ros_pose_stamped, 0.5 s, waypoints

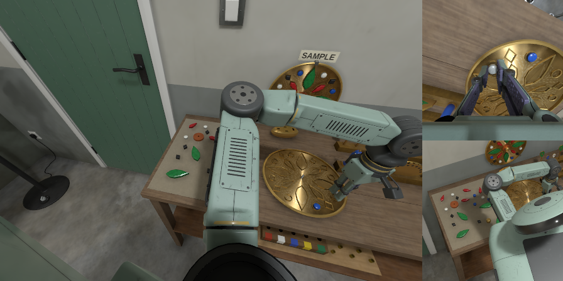R 633 -248 826, 0 0 -100, -53 85 0, 17. Base. Camera 231 33 1306, 65 29 -70, 41 -91 0
pose: {position: {x: 0.6334, y: -0.2479, z: 0.8258}, orientation: {x: 0.276, y: -0.961, z: -0.001, w: 0.002}}
gripper: {position: 0.0165}
base: {forward: 0.0000, left: 0.0000, turn_left: 0.000}

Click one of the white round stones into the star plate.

pose: {position: {x: 0.6337, y: -0.2463, z: 0.8178}, orientation: {x: 0.276, y: -0.961, z: -0.001, w: 0.002}}
gripper: {position: 0.0077}
base: {forward: -0.0002, left: -0.0003, turn_left: 0.000}
